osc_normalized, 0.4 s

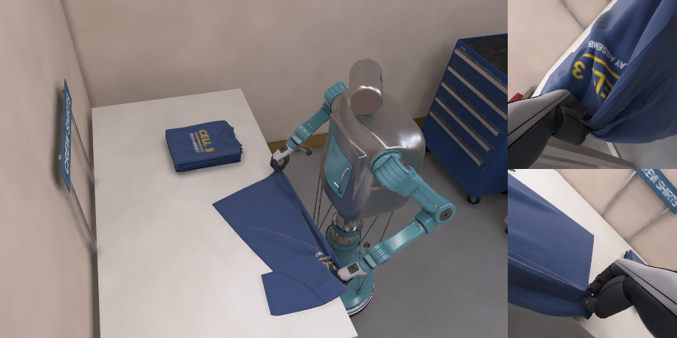R 276 -255 853, 0 0 -100, 100 2 0, 0, tips 15 38 124, 21 53 126, 3 52 124. L 176 321 717, 6 3 -100, -100 -1 -6, 0, tips 1 -62 112, 20 -43 123, 5 -63 129. Base. Camera 824 1092 2258, -21 -68 -70, -96 26 4

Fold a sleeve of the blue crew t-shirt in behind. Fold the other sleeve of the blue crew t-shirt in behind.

[0.000, 0.000, 0.000, 0.000, 0.000, 0.000, 1.00, 0.000, 0.000, 0.000, 0.000, 0.000, 0.000, 0.000, 0.000, 0.000, 0.000, -0.002, 0.136, -0.045, 0.056, 0.009, 1.00, 0.000, 0.000, 0.000, 0.000, 0.000, 0.000, 0.000, 0.000, 0.000, 0.000, 0.000, 0.000]
